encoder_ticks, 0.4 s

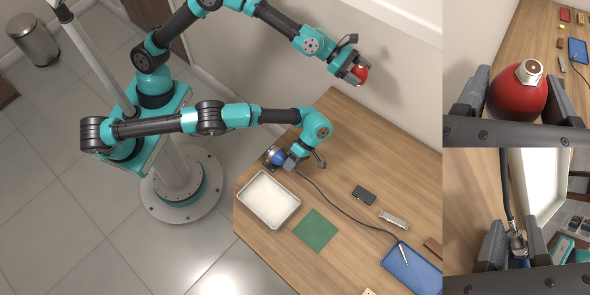R joints -25 84 42 -44 107 59, 730 -9 62, -30 -68 -66, -24 -62 75, 24. L joints -3 39 73 21 1 137, 871 279 328, 92 -18 -35, -20 -98 -1, 60. Camera 952 -580 1396, -33 36 -87, 89 42 -16
1763,3002,2524,1551,3269,2724,24,2017,2494,2880,2292,2059,3601,60

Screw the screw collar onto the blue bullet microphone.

1772,2892,2681,1647,3054,2751,24,2017,2494,2880,2293,2059,3600,50
